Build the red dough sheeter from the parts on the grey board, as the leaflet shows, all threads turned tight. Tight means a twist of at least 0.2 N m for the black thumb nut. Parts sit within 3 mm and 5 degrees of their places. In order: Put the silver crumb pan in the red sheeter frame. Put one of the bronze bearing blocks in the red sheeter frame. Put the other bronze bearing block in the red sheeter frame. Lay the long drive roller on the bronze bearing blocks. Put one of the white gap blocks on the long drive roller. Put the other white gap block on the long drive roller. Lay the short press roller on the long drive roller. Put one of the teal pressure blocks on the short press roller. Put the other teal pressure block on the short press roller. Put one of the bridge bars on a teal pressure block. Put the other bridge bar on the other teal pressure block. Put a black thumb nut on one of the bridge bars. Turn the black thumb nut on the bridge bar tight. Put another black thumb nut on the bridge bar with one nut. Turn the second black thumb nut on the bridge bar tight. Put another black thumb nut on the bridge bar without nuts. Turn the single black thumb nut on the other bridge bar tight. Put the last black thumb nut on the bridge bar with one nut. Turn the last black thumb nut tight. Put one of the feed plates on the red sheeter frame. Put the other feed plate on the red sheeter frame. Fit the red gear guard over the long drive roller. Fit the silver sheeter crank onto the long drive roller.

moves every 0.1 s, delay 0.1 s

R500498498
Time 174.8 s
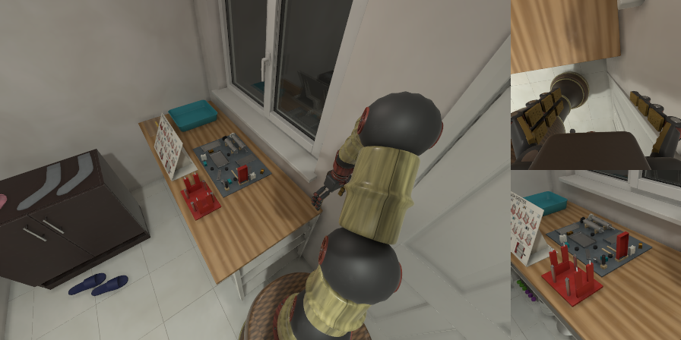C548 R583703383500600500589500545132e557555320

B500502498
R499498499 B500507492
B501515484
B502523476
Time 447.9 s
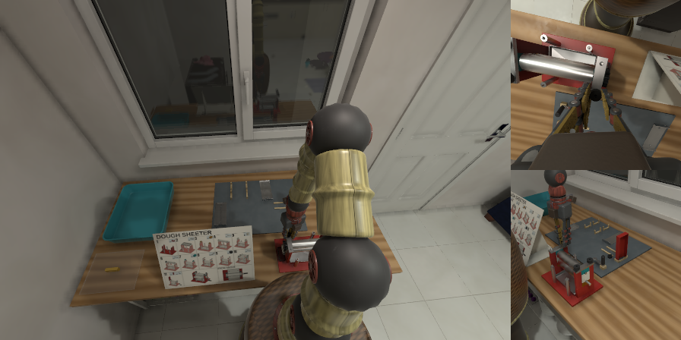C548 R539732357500600499405499470022e538563327

R499498499500500500510
R499498499500500500509
hold
hold
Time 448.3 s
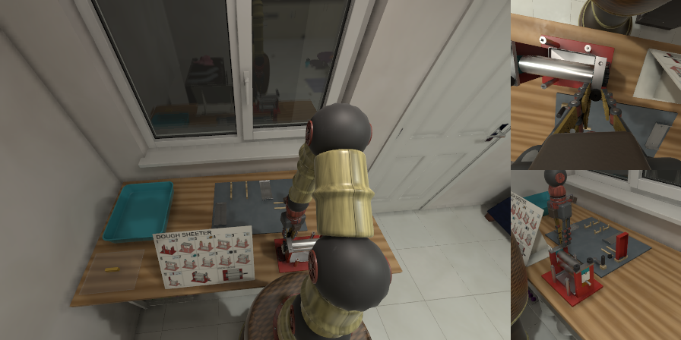C548 R539732357500600499404499471023e538563327

hold
hold
R501499499500499500500
R501499499500482500500
R500499499500459500500
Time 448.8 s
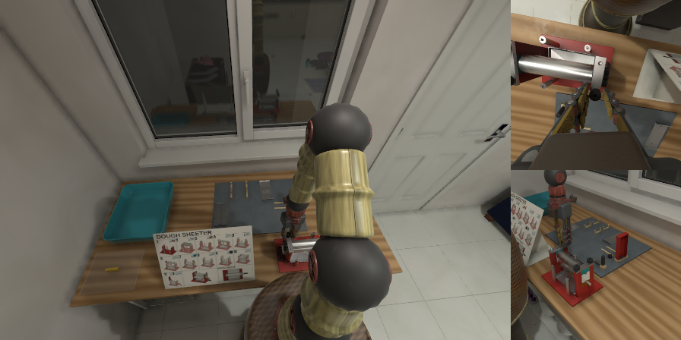C548 R539732357500600499404499470031e538563327

R499498499500445500500
R500498498500442500500
R500498499500442501500
R500499499500442501500
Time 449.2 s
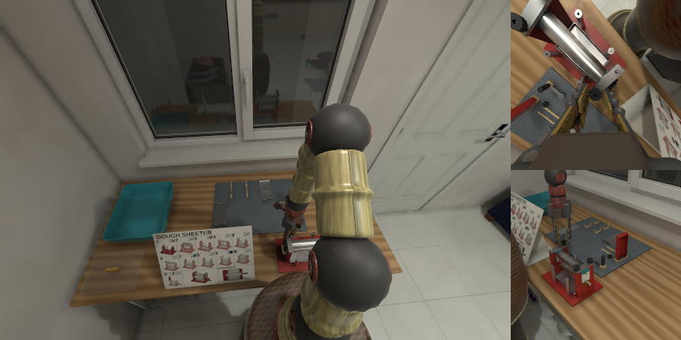C548 R539732357500600499448499415031e538563327

R500499499501441500500
R500499499501441500500
R500498499500442500500
R500498499500442500500
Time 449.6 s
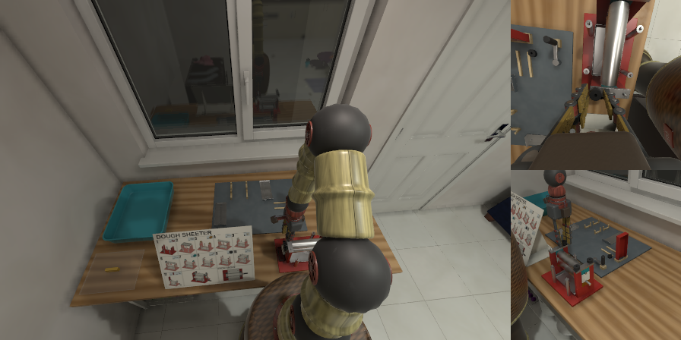C548 R539732357500600500532500405031e538564327

R500498499500441501500
R500499499500441501500
R500499499500442500500
R500499499500442500500
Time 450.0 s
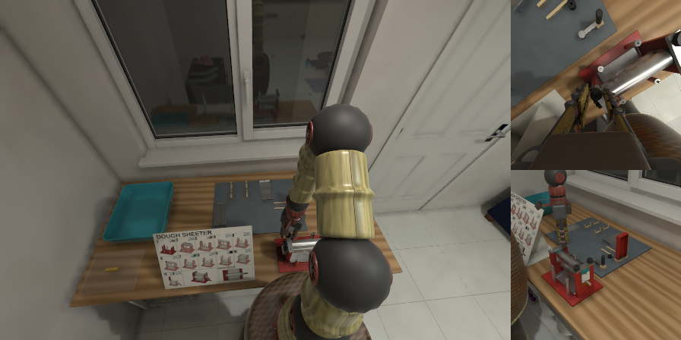C548 R539732357499600499596500473031e538564327

R500498499500441500500
R500498498500441500500
R500499498500441500500
R500499498500442501500
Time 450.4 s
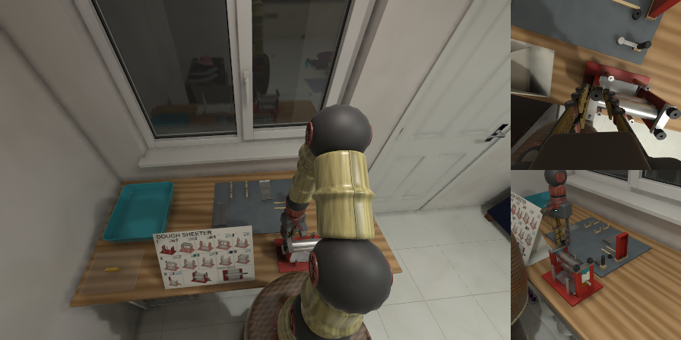C548 R539732357500600499588501548031e538564326

R500499499500442501500
R500498499501441500500
R500498499501441500500
R500499499500442500500
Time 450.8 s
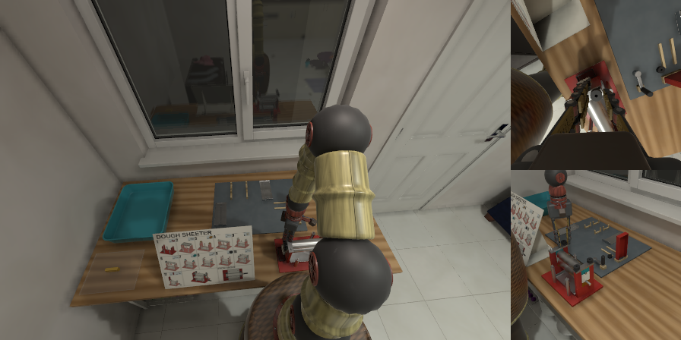C548 R539732357500600499520501598031e538564326

R500499499500442500500
R500499499500442501500
R500498499500459501500
R500498499500482500500
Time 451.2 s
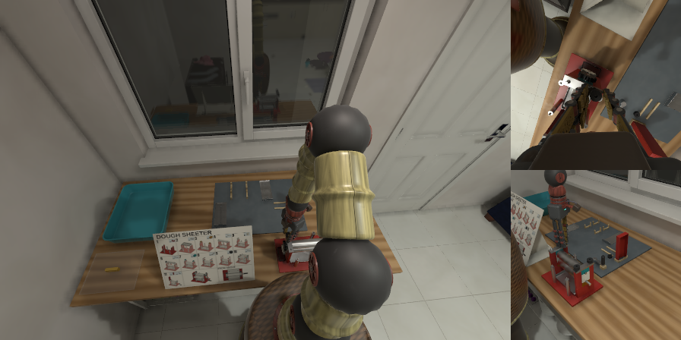C548 R539732357500600499438501579031e538564326

hold
hold
hold
hold
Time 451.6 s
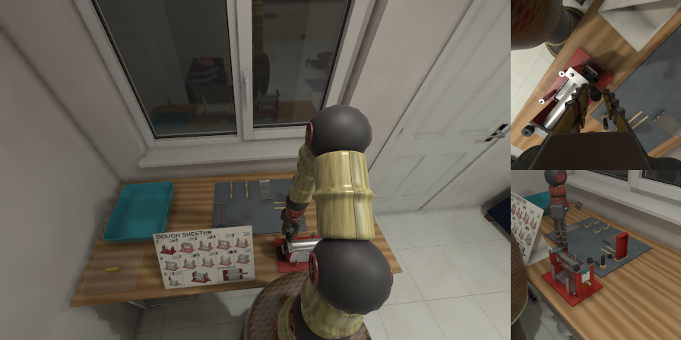C548 R539732357500600499426501568031e538564326

R500499498501500500469
hold
hold
hold
hold
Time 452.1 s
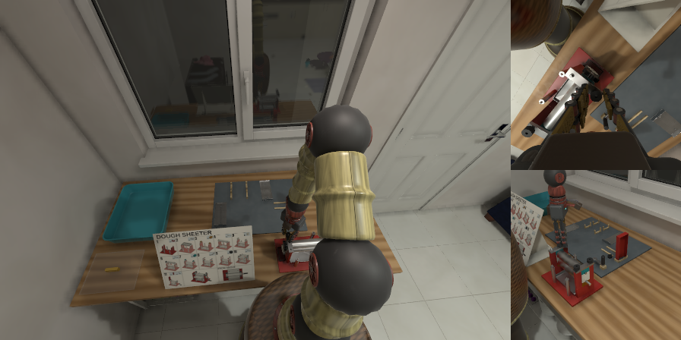C548 R539732357500600499426500568030e538564326

hold
hold
hold
hold
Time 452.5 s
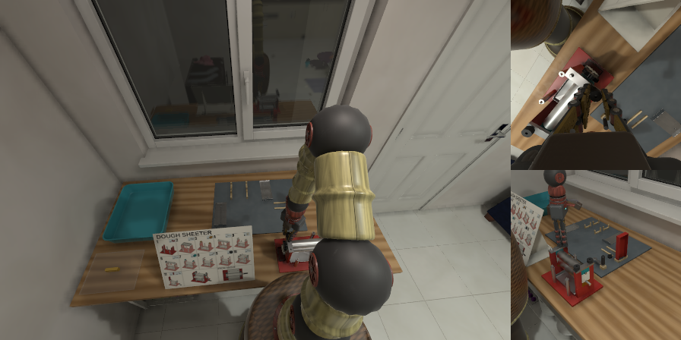C548 R539732357500600500426500568023e538564326

hold
R500498499500507500500
R500498499500529500500
R500498499500549500500
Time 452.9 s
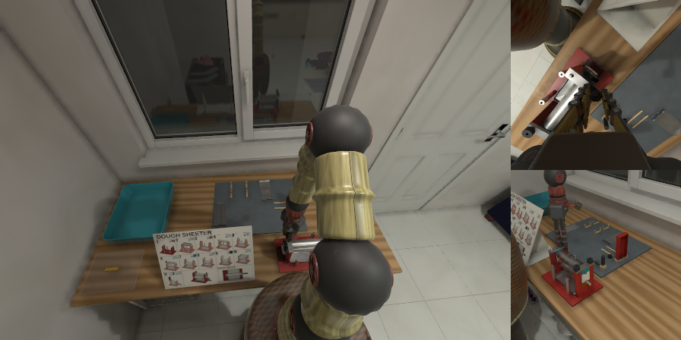C548 R539732357500600499429500571023e538564326

R501498499500557500500
R501498499500559500500
R501498498500559500500
R501498498500559500500
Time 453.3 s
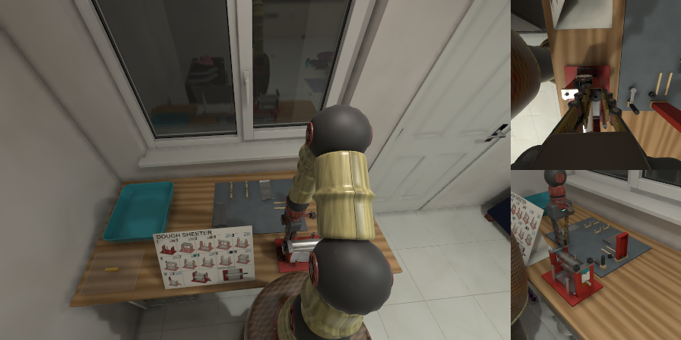C548 R539732357500600500500500600023e538564326

R501499498499559500500
R501499497499559500500
R500498497499558500500
R500498497499558500500
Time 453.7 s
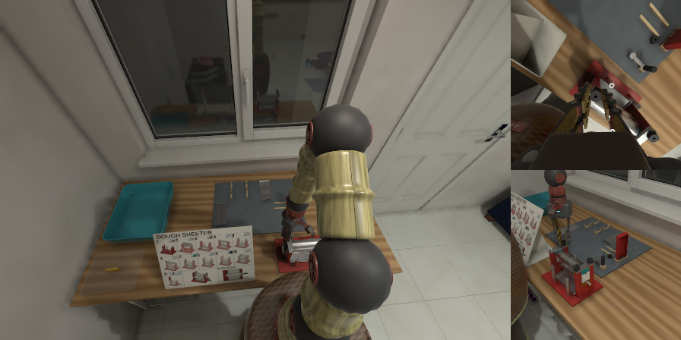C548 R539733357500600500583500555023e538564326

R500498497499559500500
R500498497499559500500
R499499497499559500500
R499499497499558500500
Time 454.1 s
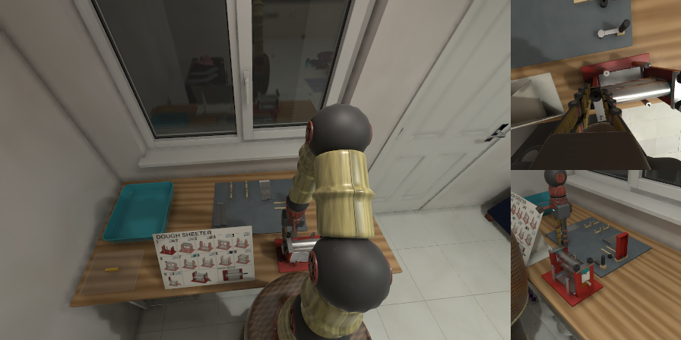C548 R539733357500600500598500482023e538564327

R499498497499558500500
R499498497500559500500
R498498497500559500500
R498498497500559500500
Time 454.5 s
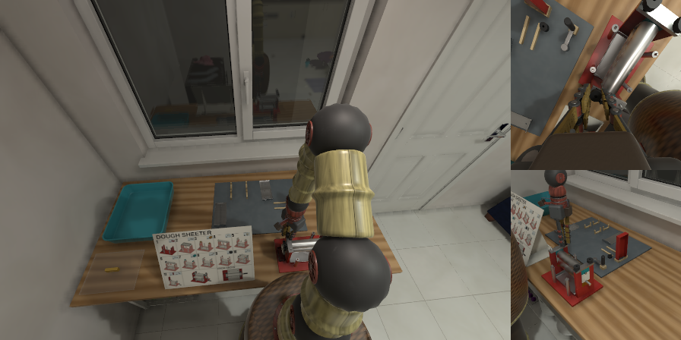C548 R539733357500600500540500408022e537564327

R498499498500559500500
R498499498500558500500
R498498498500558500500
R498498499500559500500
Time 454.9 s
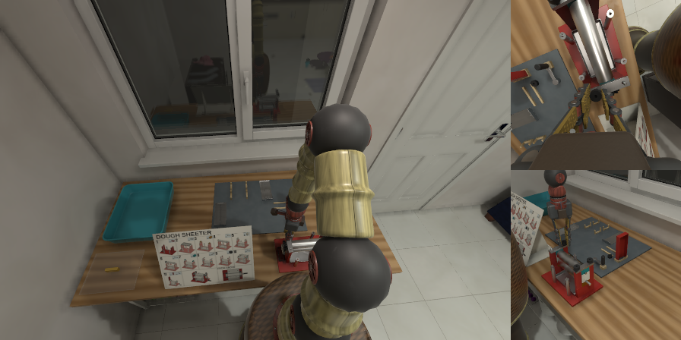C548 R539733357500600500465500406022e537564327

R498498499500559500500
R499498499500551500500
R499498499500530500500
hold
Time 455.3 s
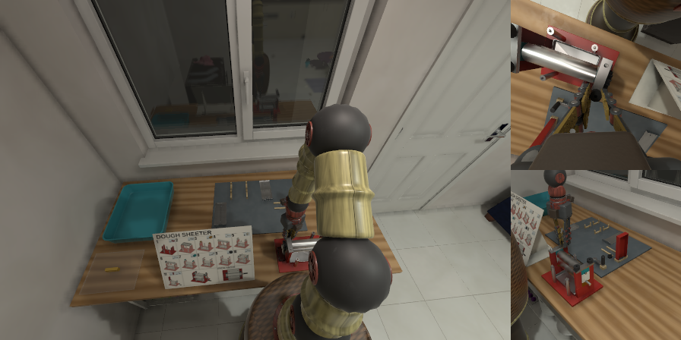C548 R539733357500600499407500462022e537564327

hold
R499498499500500500510
R499498499500500500509
hold
hold
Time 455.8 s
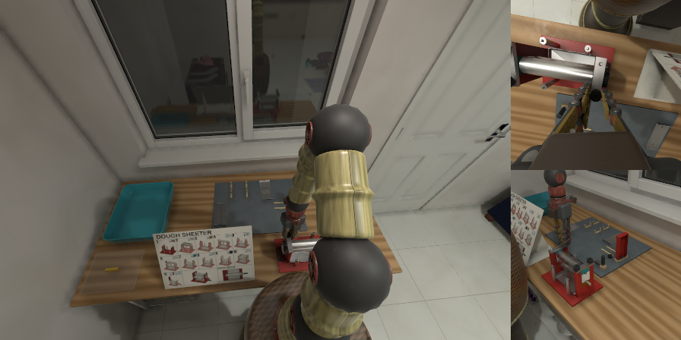C548 R539733357500600499404500471022e537564327

hold
hold
R500499499500499500500
R500499499500482501500
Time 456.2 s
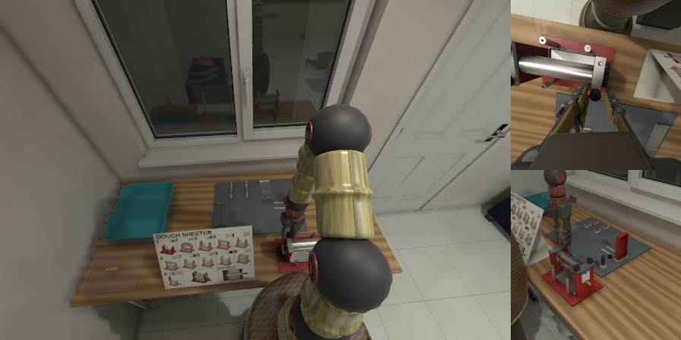C548 R539733357500600499404500471032e538564327

R500499499500460501500
R500498499500446500500
R500498499501443500500
R500499499500443500500
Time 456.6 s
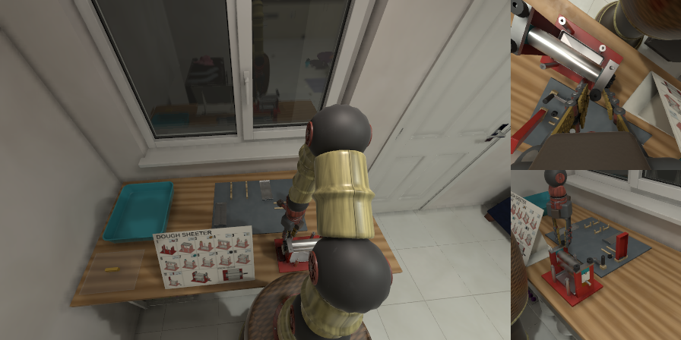C548 R539733357500600499438499422032e537564327

R500499498500443500500
R500499499500442501500
R500499499500442501500
R500499499500442500500
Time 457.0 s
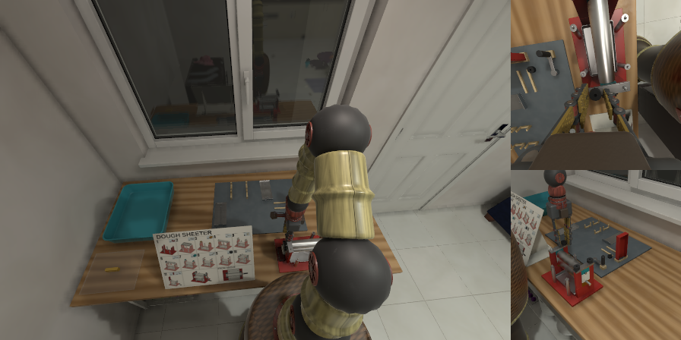C548 R539733357500600499507499400032e538564327

R500499499500443500500
R500499499500443500500
R501499499500443501500
R500498498500442501500
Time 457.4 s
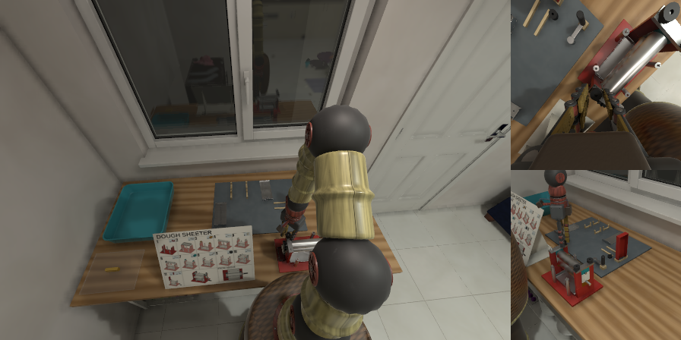C548 R539733357500600499580499440032e538564327

R500498499501442500500
R500499499501442500500
R500499499500443500500
R500498499500443500500
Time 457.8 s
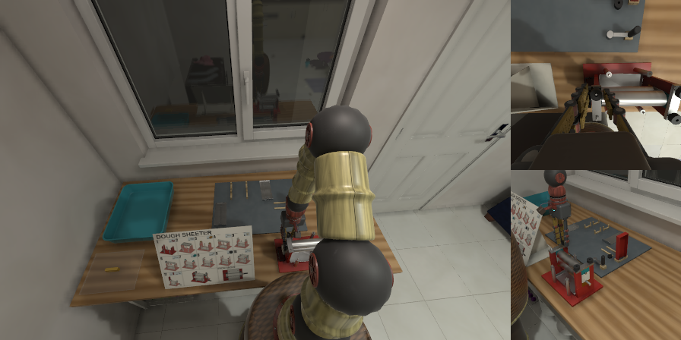C548 R539733357500600499598500522032e538564326

R500498499500443500500
R500499498500443501500
R500499499500442501500
R500499499501442500500
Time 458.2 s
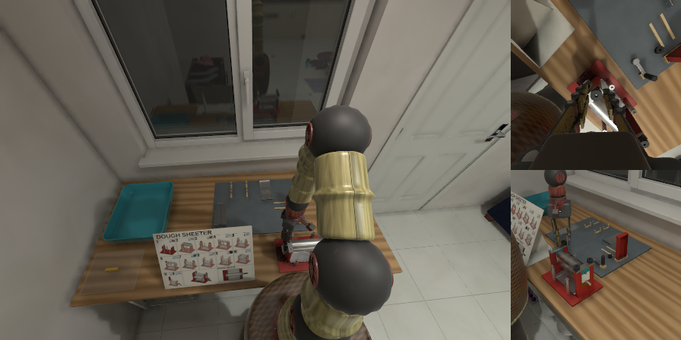C548 R539733357500600499548501588032e538564326

R500499499501443500500
R500499498500460500500
R500499499500483500500
R500499499500496500500
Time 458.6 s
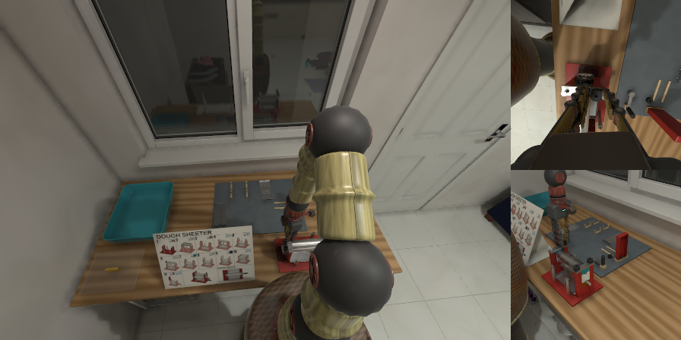C548 R539733357500600499474501597032e538564326

hold
R500499499500500500469
hold
hold
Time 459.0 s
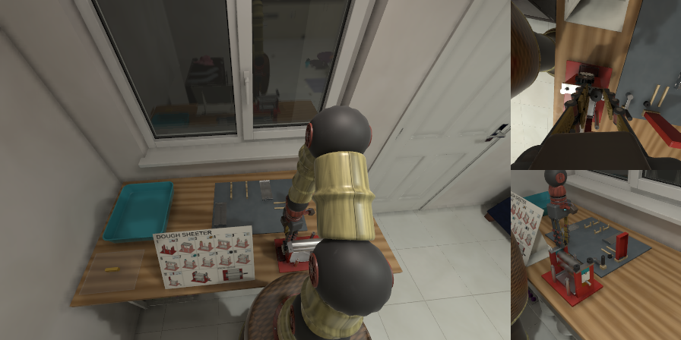C548 R539733357500600499470501595032e538564326

hold
hold
hold
hold
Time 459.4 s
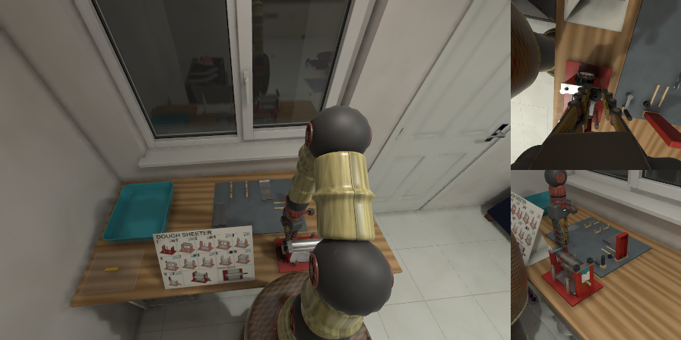C548 R539733357500600499470501595023e538564326

hold
R500498498500501500500
R500498498500516500500
R500498498500538500500
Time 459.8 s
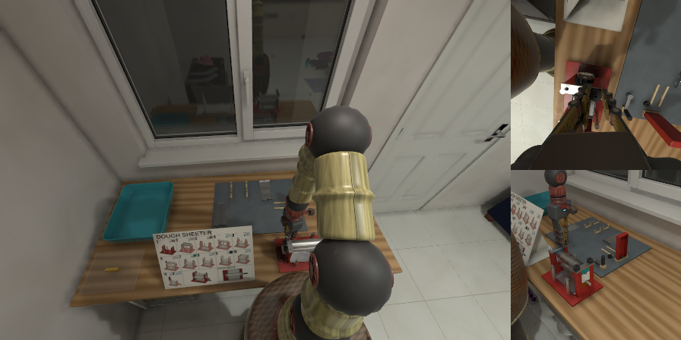C548 R539733357500600499473501596022e538564326

R500498498500550500500
R500498498500554500500
R500498498500554499500
R500498498500554499500
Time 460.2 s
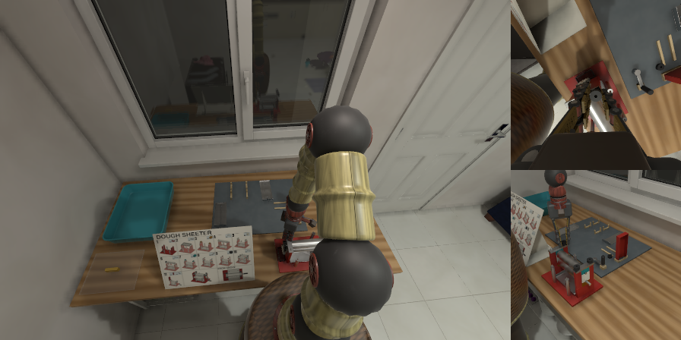C548 R539733357500600499545501590022e538564326

R500498497500554500500
R500498497500555500500
R500498497500555500500
R500498497500554500500
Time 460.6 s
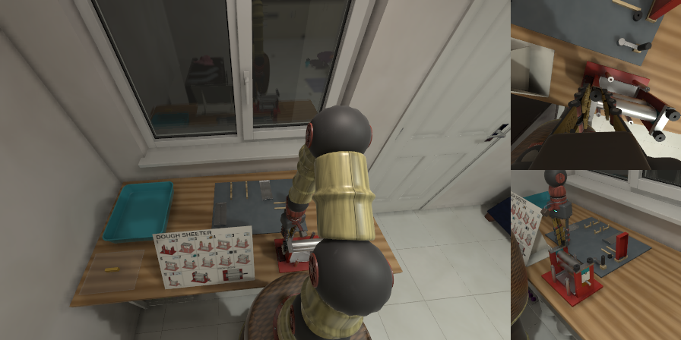C548 R539733357500600500595500530022e538564326

R499498497500554500500
R499498497500554500500
R499498497499554500500
R499498498499555500500
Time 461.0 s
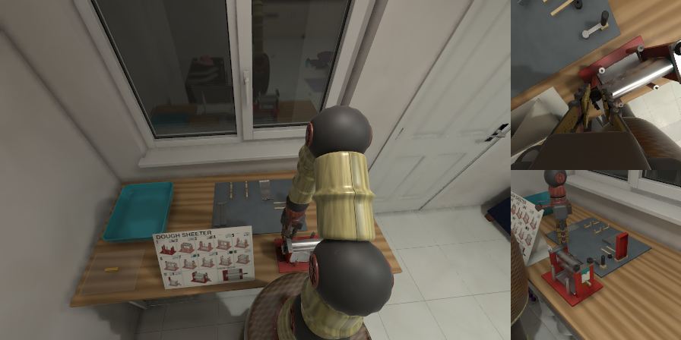C548 R539733357500600500588500452022e537564326

R499499498500555500500
R499499498500554500500
R499499498500554500500
R499499498500554500500
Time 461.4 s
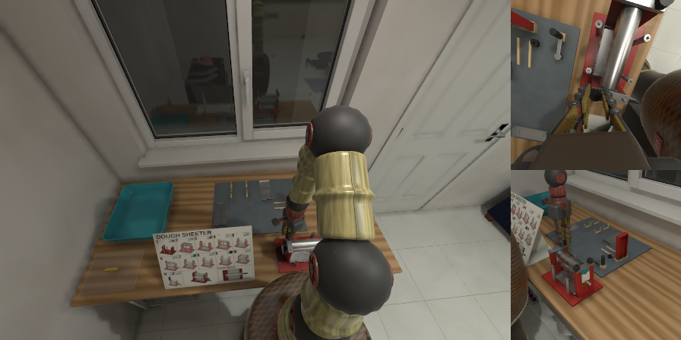C548 R539733357500600499527499404022e538564326

R499499498500555500500
R499499498500555500500
R499499498500549500500
R499499499500542500500
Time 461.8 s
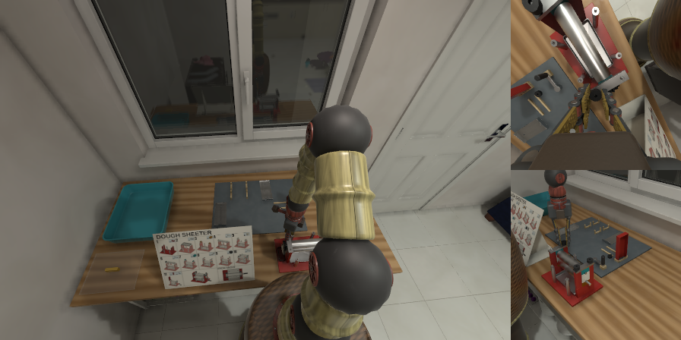C548 R539733357500600499450499414022e538564326

R499499499500534500500
R500499498500526500500
R500499498500516500500
hold
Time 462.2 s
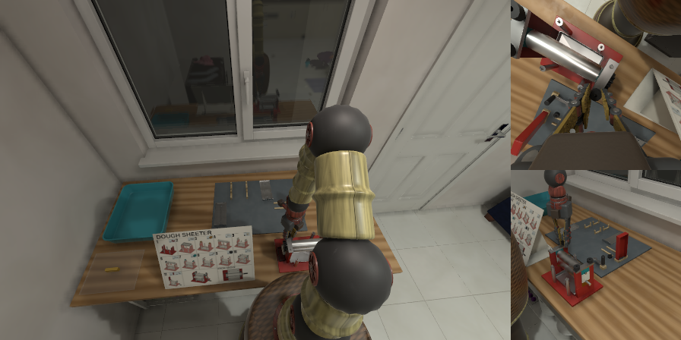C548 R539733357500600500418500443022e538564326

hold
R500499498500501500516
hold
hold
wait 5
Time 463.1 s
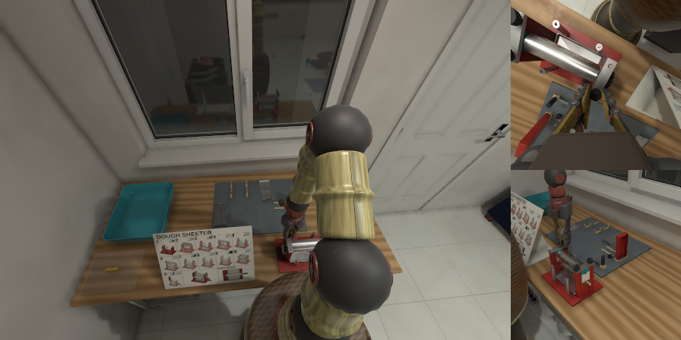C548 R539733357500600500416500445022e538564326

hold
hold
R500499499
hold
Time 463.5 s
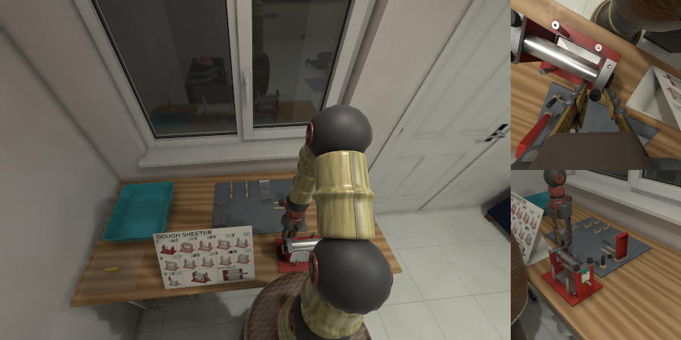C548 R539733356500600500416499446038e538564327

hold
R500489500
R500477500
R500472502500494500500
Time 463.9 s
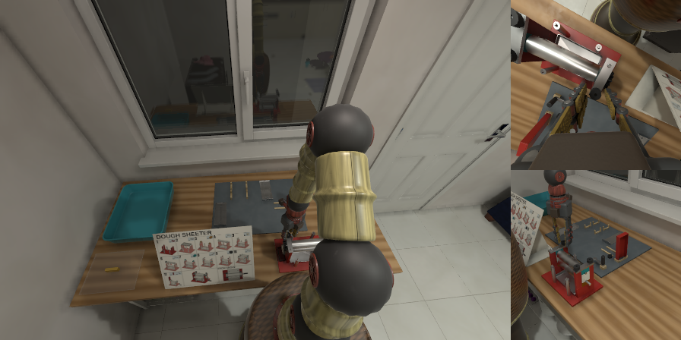C548 R539729357500600500416500446038e538561323

R501475504500487500500
R502485509500478500500
R503496514499470499500
R504502518499464499500
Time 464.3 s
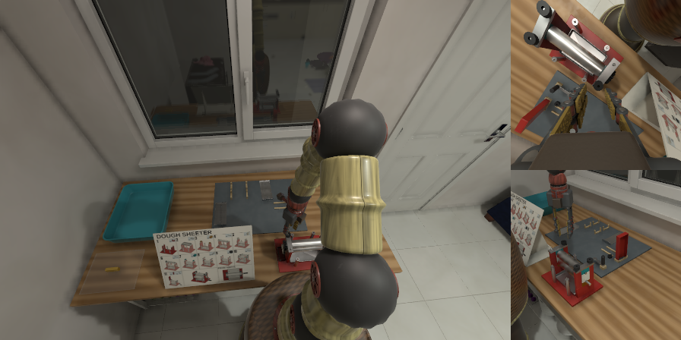C548 R540722360500600500432500427038e538557320

R504502519500462500500
R504502517501461500500
R505501516501461500500
R504501516500462500500
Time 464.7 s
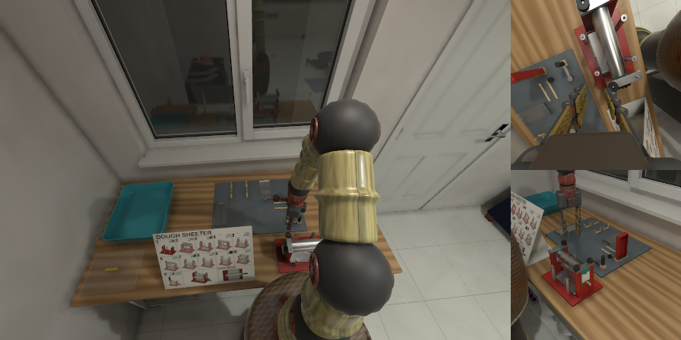C548 R541724368500600500482500402038e538560323

R504502518500462500500
R503503518501461500500
R503502518501461500500
R504501518501461500500
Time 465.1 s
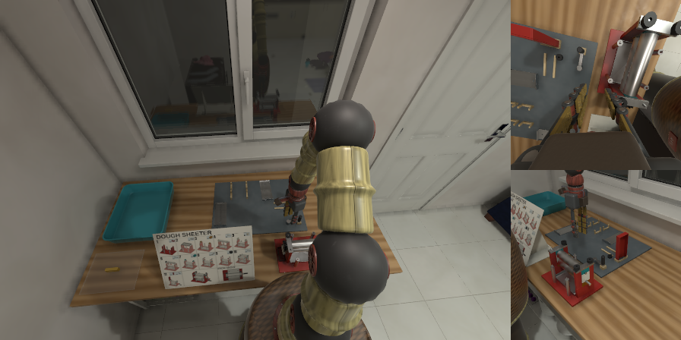C548 R543725376500600500539500408038e539563328

R504501517500461500500
R503502516500461499500
R503502517501462499500
R503502517501462500500
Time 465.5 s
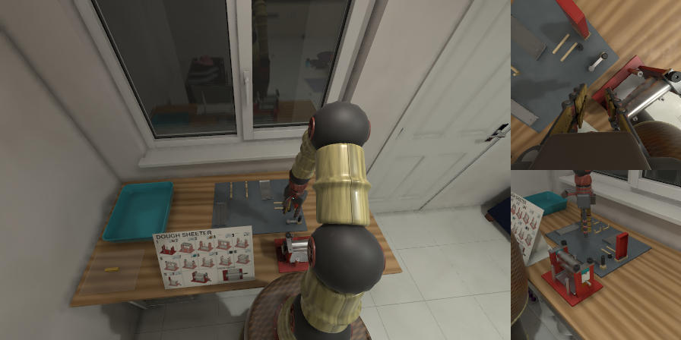C548 R545727384500600500583499444038e540566333

R504501518501461500500
R504501518501461500500
R504502517500461500500
R503502517500461500500
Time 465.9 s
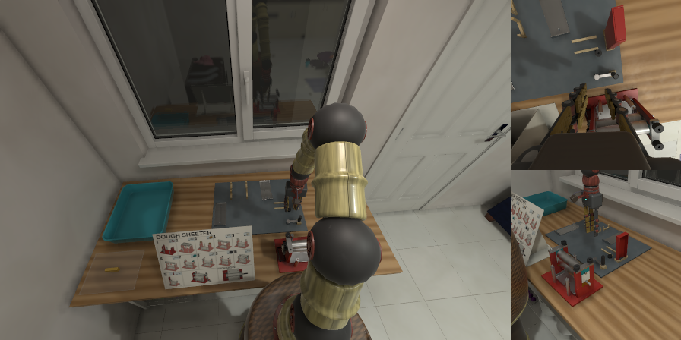C548 R546728392500600501600500499038e541569337

R503502518501462500500
R503501517501462500500
R504501517501461499500
R504502517501461499500
